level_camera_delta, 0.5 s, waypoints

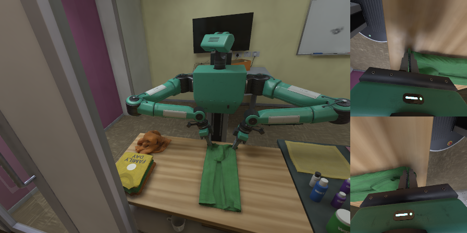R 166 635 800, 30 95 -8, 28 -1 96, 5. L 301 634 758, -30 95 8, -28 0 -96, 4. Base. Camera 1458, -3 48 88, 100 7 0

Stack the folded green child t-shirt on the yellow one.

R505490517500500500502 L505490518500500500502 B500500500
